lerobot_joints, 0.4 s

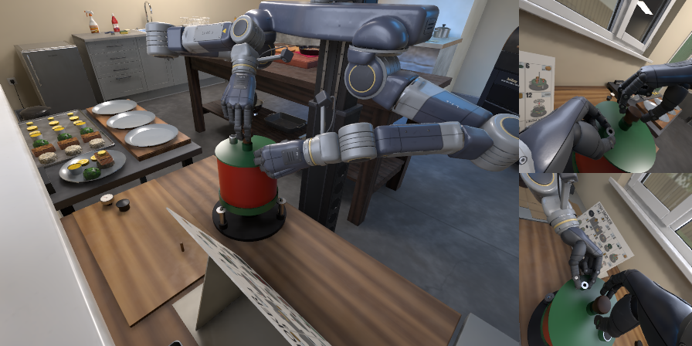R joints 19 100 -75 122 72 -83 67, 340 37 284, 0 -1 -100, 79 61 -1, 36, tips 14 21 125, 24 72 125, 6 72 125, -10 42 57, -22 42 51. L joints 93 71 -103 126 115 -38 17, 340 98 242, -24 -83 -50, -96 27 1, 4, tips 16 -31 124, 17 -57 126, 6 -43 70, -10 -40 62, -21 -39 56. Torso joints 594. Base. Camera 741 526 582, -56 -61 -56, -74 67 0
{"right_j1.pos": 19.2, "right_j2.pos": 99.6, "right_j3.pos": -75.1, "right_j4.pos": 121.9, "right_j5.pos": 72.4, "right_j6.pos": -83.1, "right_j7.pos": 66.8, "right_grip.pos": 38, "right_thumb_x.pos": 13.8, "right_thumb_y.pos": 20.6, "right_thumb_z.pos": 124.5, "right_index_x.pos": 23.9, "right_index_y.pos": 71.9, "right_index_z.pos": 125.2, "right_middle_x.pos": 6.4, "right_middle_y.pos": 72.1, "right_middle_z.pos": 125.1, "right_ring_x.pos": -9.9, "right_ring_y.pos": 42.2, "right_ring_z.pos": 56.6, "right_little_x.pos": -21.9, "right_little_y.pos": 41.6, "right_little_z.pos": 50.9, "left_j1.pos": 93.1, "left_j2.pos": 71.5, "left_j3.pos": -103.4, "left_j4.pos": 126.1, "left_j5.pos": 115.2, "left_j6.pos": -37.8, "left_j7.pos": 16.9, "left_grip.pos": 4, "left_thumb_x.pos": 16.4, "left_thumb_y.pos": -31.1, "left_thumb_z.pos": 124.1, "left_index_x.pos": 16.7, "left_index_y.pos": -57.3, "left_index_z.pos": 125.7, "left_middle_x.pos": 6.4, "left_middle_y.pos": -43.4, "left_middle_z.pos": 70.0, "left_ring_x.pos": -10.0, "left_ring_y.pos": -40.0, "left_ring_z.pos": 61.7, "left_little_x.pos": -20.7, "left_little_y.pos": -38.9, "left_little_z.pos": 55.5, "t1.pos": 594.4, "forward.pos": 0.0, "left.pos": 0.0, "turn_left.pos": 0.0}

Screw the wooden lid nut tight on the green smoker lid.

{"right_j1.pos": 26.7, "right_j2.pos": 87.4, "right_j3.pos": -70.1, "right_j4.pos": 112.6, "right_j5.pos": 92.3, "right_j6.pos": -72.5, "right_j7.pos": 4.6, "right_grip.pos": 42, "right_thumb_x.pos": 15.0, "right_thumb_y.pos": 19.0, "right_thumb_z.pos": 124.5, "right_index_x.pos": 23.8, "right_index_y.pos": 73.9, "right_index_z.pos": 125.1, "right_middle_x.pos": 6.4, "right_middle_y.pos": 74.0, "right_middle_z.pos": 125.1, "right_ring_x.pos": -9.8, "right_ring_y.pos": 40.4, "right_ring_z.pos": 64.2, "right_little_x.pos": -20.6, "right_little_y.pos": 38.1, "right_little_z.pos": 57.4, "left_j1.pos": 93.2, "left_j2.pos": 71.4, "left_j3.pos": -103.5, "left_j4.pos": 126.0, "left_j5.pos": 115.1, "left_j6.pos": -37.8, "left_j7.pos": 16.8, "left_grip.pos": 0, "left_thumb_x.pos": 16.3, "left_thumb_y.pos": -38.1, "left_thumb_z.pos": 122.1, "left_index_x.pos": 16.8, "left_index_y.pos": -50.4, "left_index_z.pos": 123.7, "left_middle_x.pos": 6.5, "left_middle_y.pos": -43.4, "left_middle_z.pos": 65.2, "left_ring_x.pos": -9.9, "left_ring_y.pos": -41.0, "left_ring_z.pos": 58.0, "left_little_x.pos": -20.8, "left_little_y.pos": -40.5, "left_little_z.pos": 52.2, "t1.pos": 594.6, "forward.pos": -0.2, "left.pos": 0.0, "turn_left.pos": 0.0}
